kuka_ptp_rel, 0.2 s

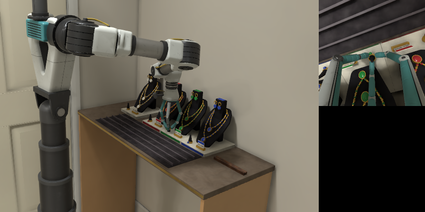R joints 81 29 -109 94 80 -68 35, 577 -97 36, -1 0 -100, 83 56 -1, 17, tips 0 -15 199, 14 8 199, -12 7 199. Torso joints 496. Base. Camera -651 -1277 722, 66 68 -32, 72 -69 4

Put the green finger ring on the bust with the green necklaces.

PTP_REL {A1 -0.46, A2 -0.13, A3 -0.19, A4 -0.51, A5 -0.30, A6 0.45, A7 -0.19}
GRIP(2.4)
